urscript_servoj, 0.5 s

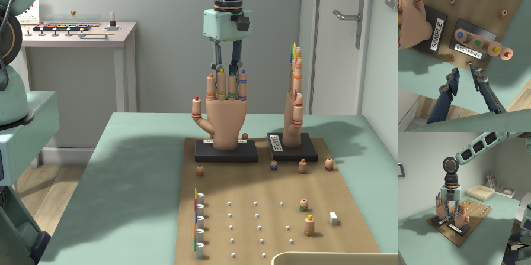R joints -48 40 -4 85 3 55 93, 426 398 146, -1 0 -100, -76 -65 1, 30. Torso joints 354. Base. Camera 456 -952 546, -6 93 -35, 100 7 0
servoj([-0.8345, 0.7022, -0.0702, 1.4895, 0.0579, 0.9571, 1.6155])
rq_move(200)
set_torso([0.354])
set_base([0.000, 0.000, 0.0000])

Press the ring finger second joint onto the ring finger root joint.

servoj([-0.9142, 0.7701, -0.1234, 1.5913, 0.1263, 0.7834, 1.8773])
